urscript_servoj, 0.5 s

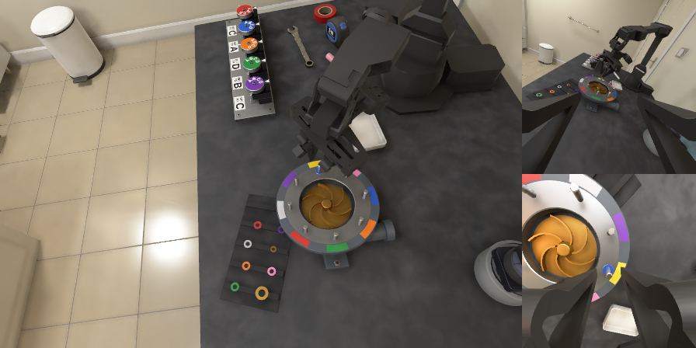R joints 51 5 108 -6 65 -161, 307 -201 898, 9 -5 -100, 56 -82 9, 28. L joints 29 -13 138 98 57 77, 274 158 1019, 4 -98 -21, -93 -12 34, 66. Camera 357 120 1438, 10 -49 -87, -99 2 -12
servoj([0.8840, 0.0907, 1.8935, -0.1075, 1.1425, -2.8121]) # right
rq_move(148) # right
servoj([0.5022, -0.2343, 2.4144, 1.7100, 1.0025, 1.3353]) # left
rq_move(0) # left

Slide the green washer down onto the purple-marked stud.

servoj([0.9316, 0.3271, 1.5043, -0.2180, 1.2369, -2.5309]) # right
rq_move(149) # right
